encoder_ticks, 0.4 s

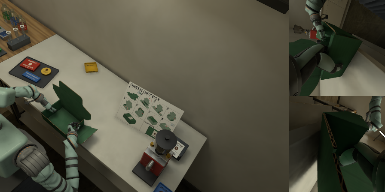R joints 6 38 -31 129 31 -42 -49, 423 -115 915, 90 0 -43, 0 100 0, 0, tips 12 35 104, 17 44 104, 4 44 106. L joints 24 45 -32 123 78 -71 -28, 403 112 899, 44 -6 -90, 4 100 -5, 14, tips 14 -29 102, 17 -57 104, 4 -56 104. Torso joints 280. Base. Camera -138 -731 2316, 59 24 -77, 57 -80 19
2113,2477,1699,3521,2397,1565,1490,0,12,35,104,17,44,104,4,44,106,2321,2560,1687,3451,2939,1237,1731,14,14,-29,102,17,-57,104,4,-56,104,280,0,0,2048

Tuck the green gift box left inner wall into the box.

2109,2475,1694,3505,2385,1586,1477,0,18,68,83,16,24,93,4,31,98,2340,2559,1672,3441,2930,1209,1766,0,15,-50,94,17,-41,99,4,-46,101,279,0,0,2048
